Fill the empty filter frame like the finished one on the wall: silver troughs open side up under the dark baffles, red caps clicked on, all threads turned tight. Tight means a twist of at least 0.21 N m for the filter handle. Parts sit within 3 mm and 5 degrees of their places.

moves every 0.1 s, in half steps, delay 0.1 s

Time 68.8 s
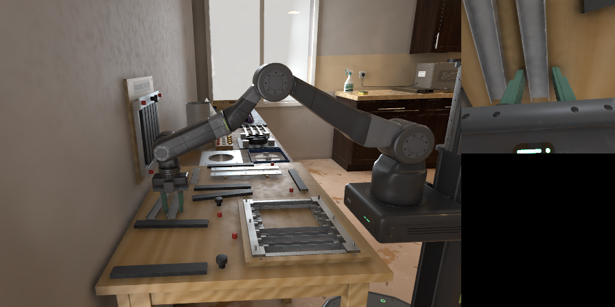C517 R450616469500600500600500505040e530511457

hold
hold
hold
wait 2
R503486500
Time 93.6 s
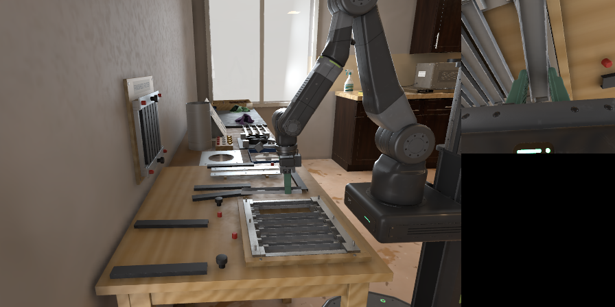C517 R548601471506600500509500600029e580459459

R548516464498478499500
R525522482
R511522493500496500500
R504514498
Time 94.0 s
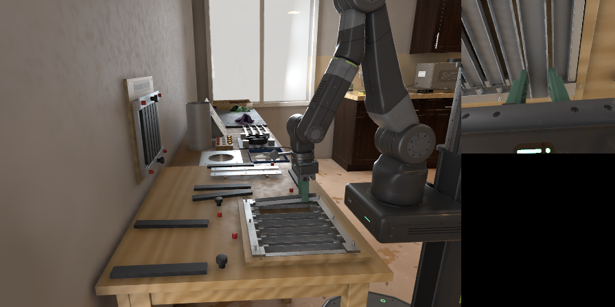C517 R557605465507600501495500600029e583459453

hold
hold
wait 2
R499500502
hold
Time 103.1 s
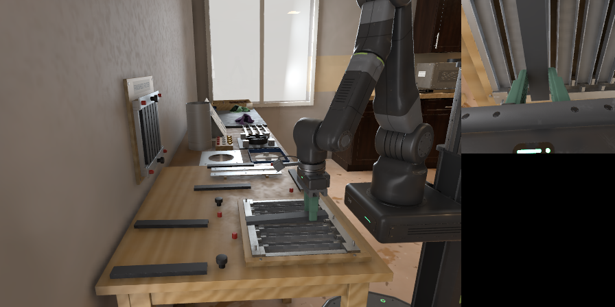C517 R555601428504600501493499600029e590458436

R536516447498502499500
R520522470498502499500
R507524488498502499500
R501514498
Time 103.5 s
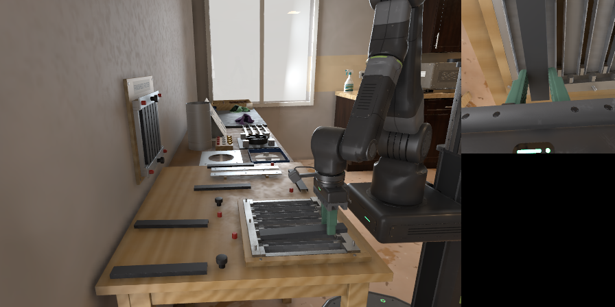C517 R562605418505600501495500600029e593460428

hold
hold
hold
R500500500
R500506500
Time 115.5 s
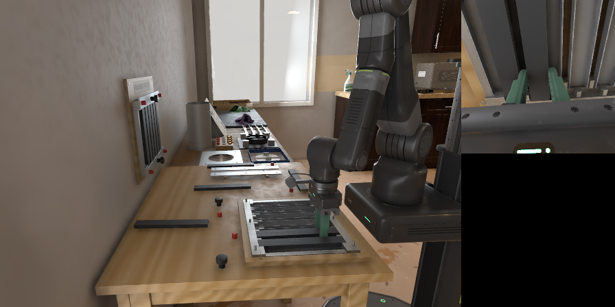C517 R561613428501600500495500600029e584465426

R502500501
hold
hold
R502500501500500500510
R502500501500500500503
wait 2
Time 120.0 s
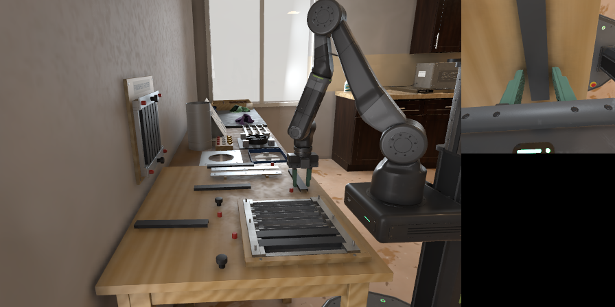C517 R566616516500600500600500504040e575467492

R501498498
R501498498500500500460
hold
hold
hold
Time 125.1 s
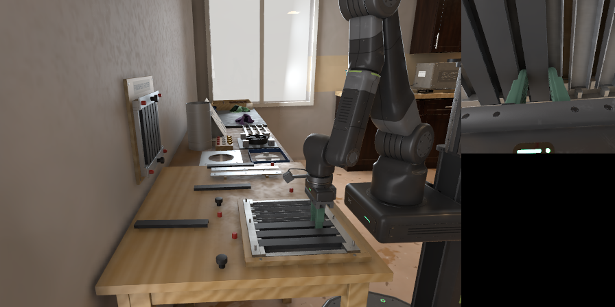C517 R560614438500600500495500600029e580465431

R500500503
hold
R502500501
hold
R502500501
R502500501500500500510
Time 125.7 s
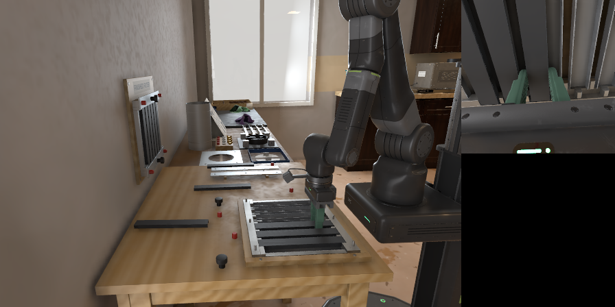C517 R561614439500600500495500600029e580465431

R502500501500500500503
hold
hold
hold
hold
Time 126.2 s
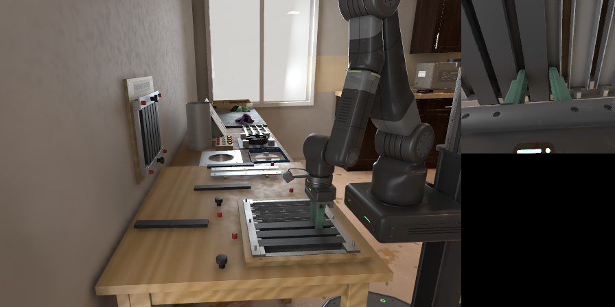C517 R561614439500600500495500600032e580465432

hold
R502488501
R500474503
R493462502
R482458503
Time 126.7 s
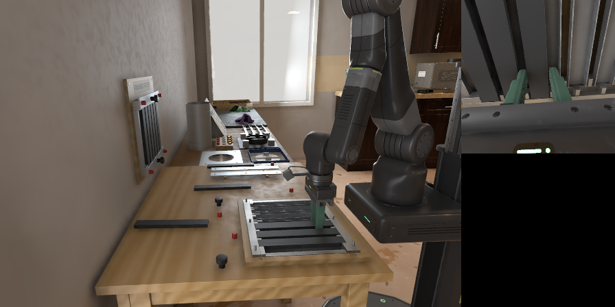C517 R561611439500600500495500600032e583463433

R456470505
R431490508500502500508
R403502510
R386506512500502500500
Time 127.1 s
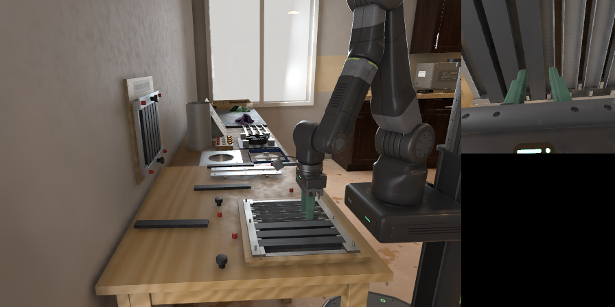C517 R551605440500600500496500600032e585460439

R379508514
R378508513502502501500
R378508513
R378508513500502503500
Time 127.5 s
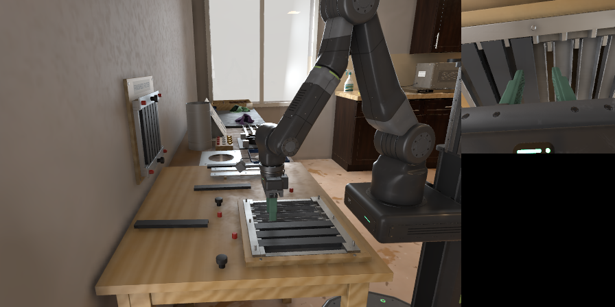C517 R525607442501600500497500600040e570467441

R378506513499504502500
R378506513
R379506514
R383506512500502503500
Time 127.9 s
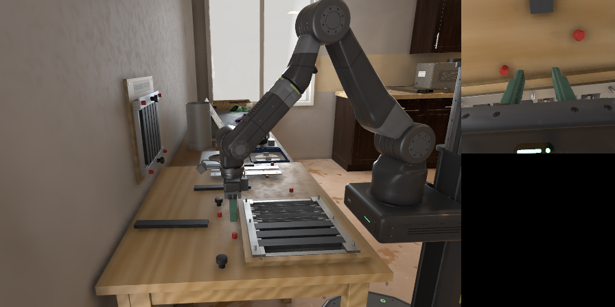C517 R497608445501600500499500600040e556478443

R399506512
R420504509
R445502506500502500500
R466500503
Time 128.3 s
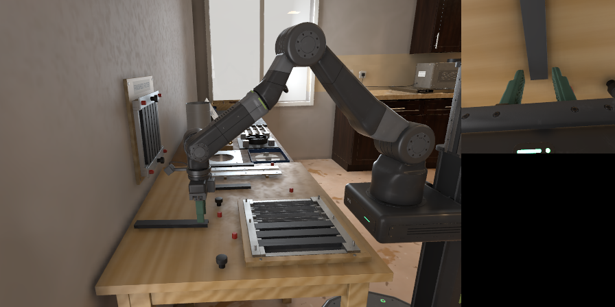C517 R474610447500600500500500600040e544490445

R486500501
R497500500500500503500
hold
R503496500
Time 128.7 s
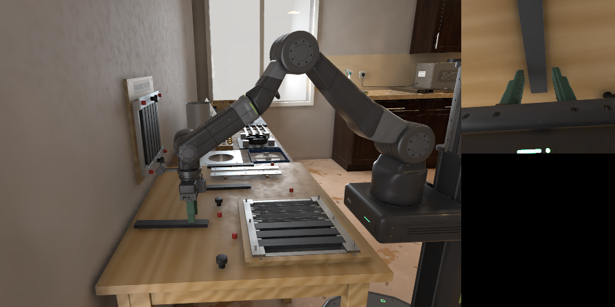C517 R469610448500600500501500600040e542493445

R503500500
R501510498
R501520498
R503522500
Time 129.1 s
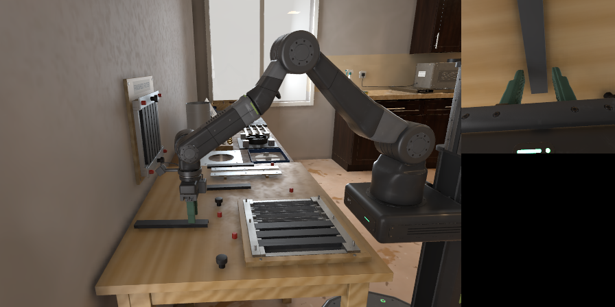C517 R470611448500600500501500600040e541494445

R503522500
R502514501
hold
hold
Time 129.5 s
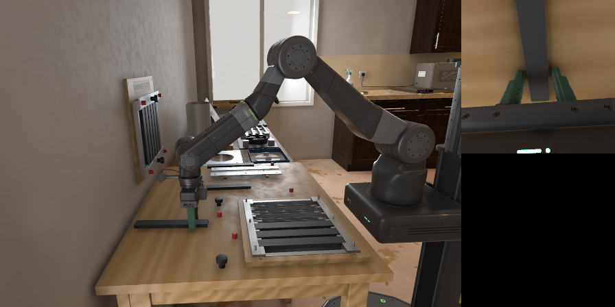C517 R470616447500600500501500600040e540496445

R503498500500500500460
hold
hold
hold
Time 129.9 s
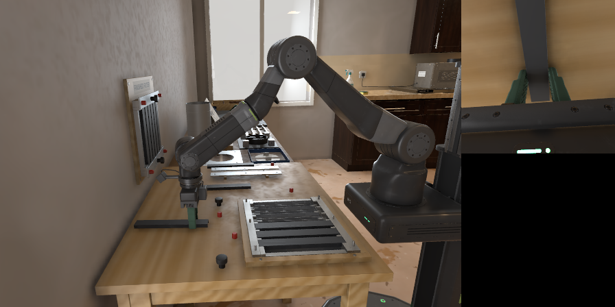C517 R470616447500600500501500600029e540496445

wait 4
R501496498
hold
hold
hold
R502486501
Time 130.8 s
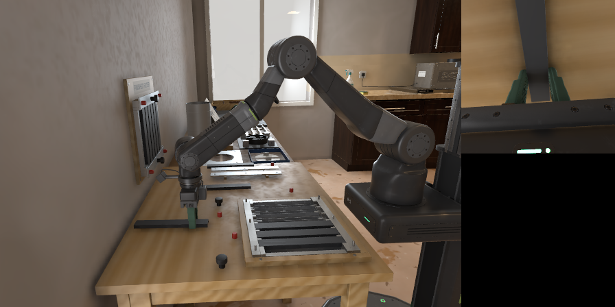C517 R470616447500600500501500600029e540496444

R502474501
R507456501
R516446500
R537450499
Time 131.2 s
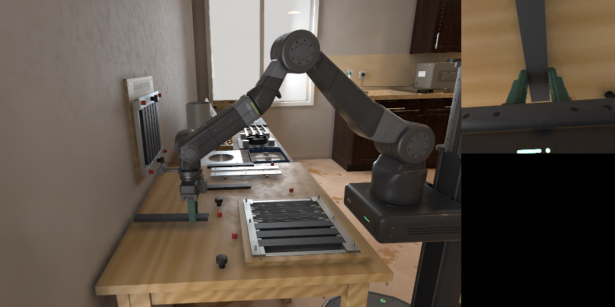C517 R470609447500600500501500600029e542493445

R560466500500498497500
R587482502
R607492503
R617496503501498498500
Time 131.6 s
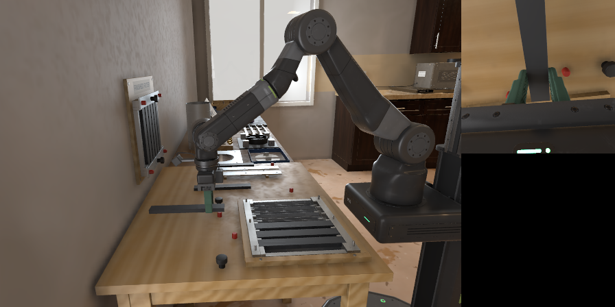C517 R486603447501600500500500600029e551482446

R620496503500498497500
R621496502500498497500
R622494503500498497500
R622496503500498497500
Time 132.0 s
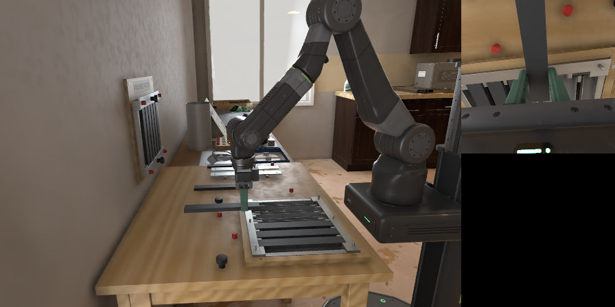C517 R512602448502600500498500600029e564471446

R620496503500498497500
R620496503
R620496503500498497500
R614496504
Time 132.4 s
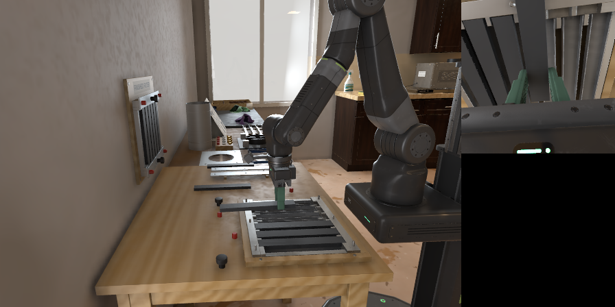C517 R539602449503600500497500600029e578462446

R601498503500498497500
R578508503
R554518501
R530522499
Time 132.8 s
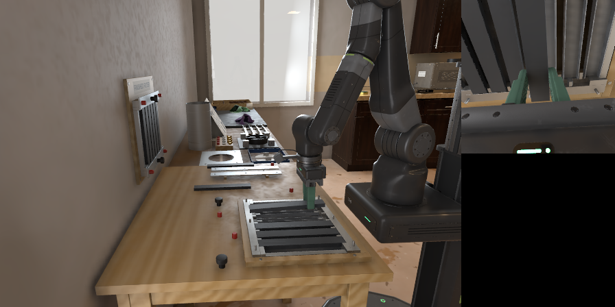C517 R558603449505600500496500600029e588457445

R513520500500498500500
R504512501
hold
hold
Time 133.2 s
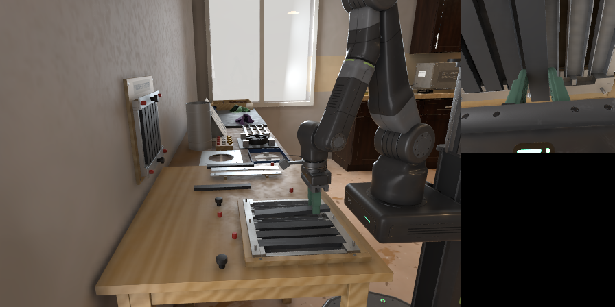C517 R561606449505600500495500600029e585459443

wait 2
R499500502
hold
R500500500
hold
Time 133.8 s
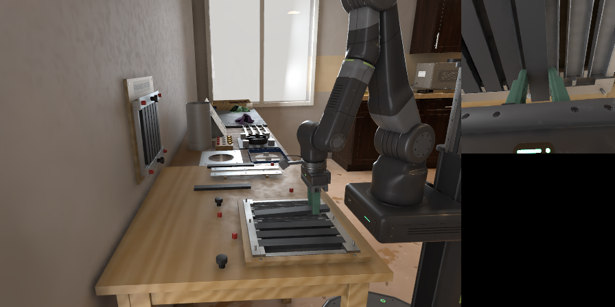C517 R561606449505600500495500600029e584459443

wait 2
R500508500
R498516499
R498518499
R500512500501500498500
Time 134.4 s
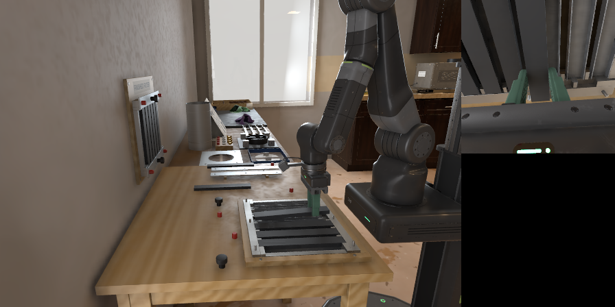C517 R561608449505600500495500600029e582461442

R499508502500500497500
R497506500
R499508502499500504500
R502512501501500508500
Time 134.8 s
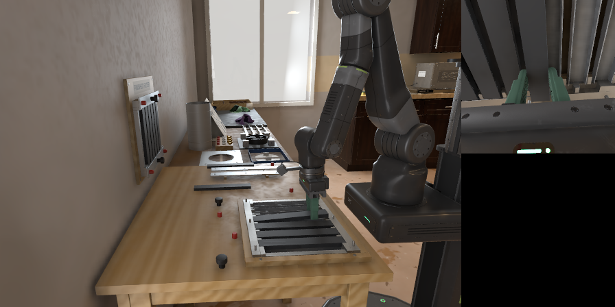C517 R560611449506600500495500600029e579463441

R502512501501500508500
R503508500499500507500
hold
hold
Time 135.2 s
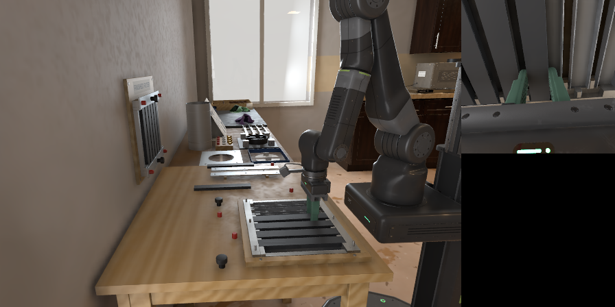C517 R560613449501600500495500600029e577464439

hold
R500500500500500500510
R500500500500500500503
hold
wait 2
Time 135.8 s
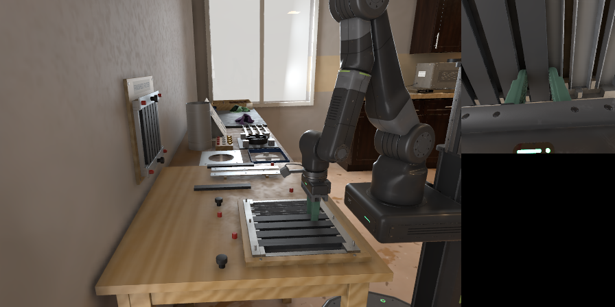C517 R560613449500600500495500600037e576464439

hold
hold
hold
hold
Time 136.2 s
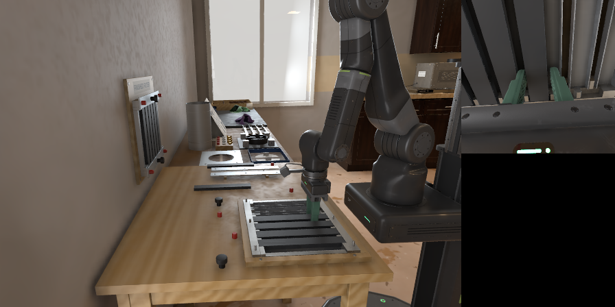C517 R560613449500600500495500600032e576464438

hold
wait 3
R502498501
hold
R503500503
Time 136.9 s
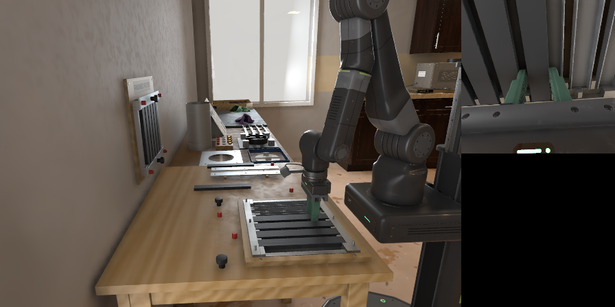C517 R560613449500600500495500600032e577464438

hold
hold
R500488500
R500476503
